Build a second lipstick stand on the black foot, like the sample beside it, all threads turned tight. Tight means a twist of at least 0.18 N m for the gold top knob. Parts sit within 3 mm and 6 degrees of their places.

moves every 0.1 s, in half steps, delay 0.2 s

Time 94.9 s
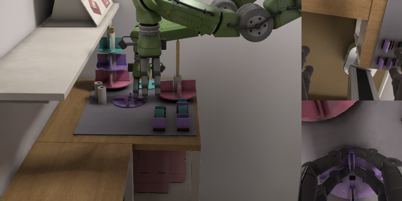C522 R488675694495600501495500400006t518489646i518511646m482510646r482490647e565591692 L497624592500600500495500600126t518574647i518426647m482426647r482574647e572579594

Rt500520488i500468479m500468478r500534477
Rm500467478
hold
R505502502
R505492502
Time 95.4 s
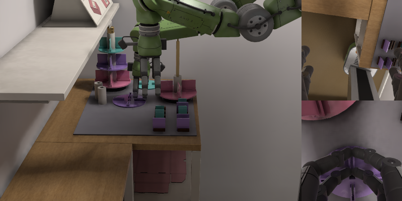C522 R487674694495600501495500400000t518495644i518507644m482507645r482492645e565591692 L497624592500600500495500600126t518574647i518426647m482426647r482574647e572579594

R505474502
R504444500499500503500
R510420502
R520398504501498502500
R528380506
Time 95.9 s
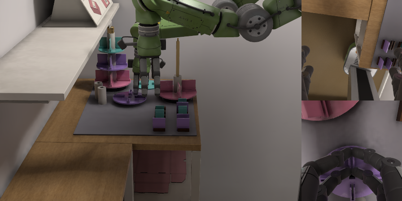C522 R488667694495600500495500400000t518495644i518507644m482507645r482492646e569592692 L497624592500600500495500600126t518574647i518426647m482426647r482574647e572579594

R535374507500498500500
R541372511500496500500
R547376512
R554378513500496500500
R566384516500496500500
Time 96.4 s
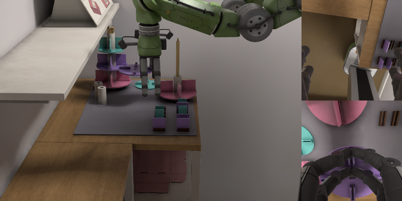C522 R496640696493600501497500400000t518495644i518507644m482507645r482492646e576590692 L497624592500600500495500600126t518574647i518426647m482426647r482574647e572579594

R576392518500494500500
R589412518500494500500
R599434519500494500500
R603470518500494500500
R598498518500494500500
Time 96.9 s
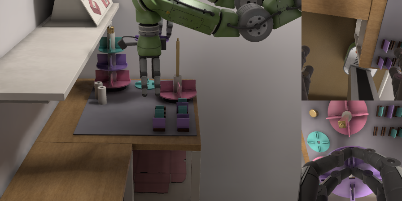C522 R516610700491600500502500400000t518495644i518507644m482507645r482492646e594579693 L497624592500600500495500600126t518574647i518426647m482426647r482574647e572579594

R579516514
R555518511499498498500
R527512504
R510506502
hold
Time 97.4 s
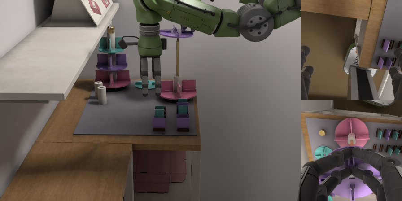C522 R535610704490599499505500400000t518495644i518507644m482507645r482492646e609581691 L497624592500600500495500600126t518574647i518426647m482426647r482574647e572579594

hold
hold
Re511484499
Re511484499
R502498499
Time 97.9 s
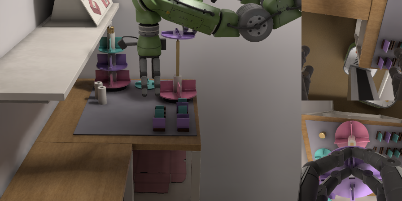C522 R536611704491600499505500400000t518495644i518507644m482507645r482492646e610581691 L497624592500600500495500600126t518574647i518426647m482426647r482574647e572579594

R500500500
R499504498502500499500
R499508498503500496500
R501510497504500494500
R501514497
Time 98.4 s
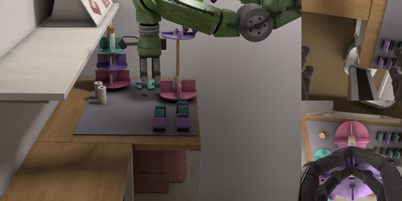C522 R535611704491600500505500400000t518495644i518507644m482507645r482492646e610581691 L497624592500600500495500600126t518574647i518426647m482426647r482574647e572579594

R502518499501500497500
R502518499
R502516499
R502512499
hold
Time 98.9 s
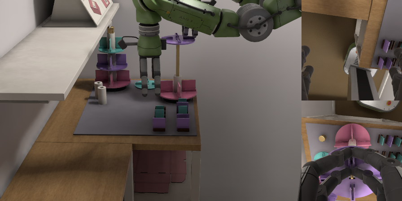C522 R535616704495600501506502400000t518495644i518507644m482507645r482492646e609582691 L497624592500600500495500600126t518574647i518426647m482426647r482574647e572579594

hold
hold
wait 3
R504496498
hold
hold
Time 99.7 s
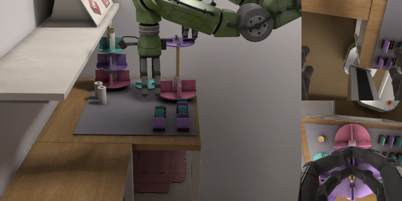C522 R535617704495600501505502400000t518495644i518507644m482507645r482492646e609583691 L497624592500600500495500600126t518574647i518426647m482426647r482574647e572579594

hold
R502514499
R503532501
R503550501e513514498 Le500502500
R503564501
R502574499
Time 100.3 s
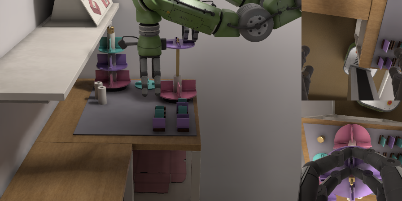C522 R535620704495600501505502400000t518495644i518507644m482507645r482492646e610585691 L497624592500600500495500600126t518574647i518426647m482426647r482574647e572579594

R503580501
R503578501
R503574501
R502562499
R502548499
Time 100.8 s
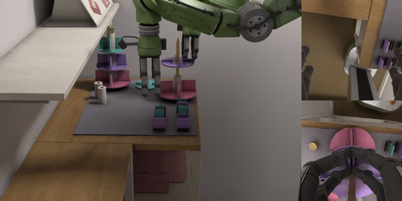C522 R535640704495600501505502400000t518495644i518507644m482507645r482492646e613592691 L497624592500600500495500600126t518574647i518426647m482426647r482574647e572580594

R503530501
R503516501
R503506501
hold
hold
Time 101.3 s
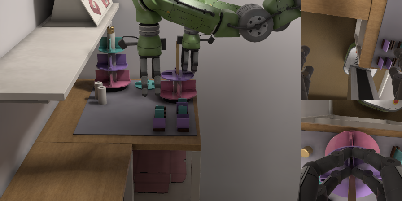C522 R535651704495600501505502400000t518495644i518507644m482507645r482492646e614596690 L497624592500600500495500600126t518574647i518426647m482426647r482574647e572580594

Rt500518489i500472481m500471480r500531479
Rt500506496i500486492m500486492r500516491
Rt500492501i500505500m500505500r500496499
Rt500486503i500512502m500512502r500489501
R502500499t500487503i500514503m500515502r500487501
Ri500510502m500511502r500490502
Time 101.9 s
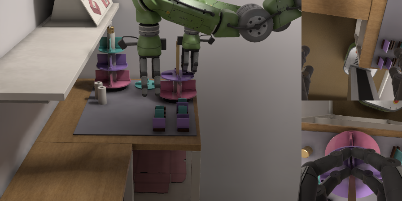C522 R535651704495600501505502400000t518491644i518507644m482507644r482491645e614596690 L497624592500600500495500600126t518574647i518426647m482426647r482574647e572580594

Ri500504501m500504501r500496501
hold
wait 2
R504484500500502500500t500502500i500499500m500498500r500502500
R505468497t500507498i500490497m500489497r500510497
R512468487500502500500t500502500i500498500m500497500r500503500
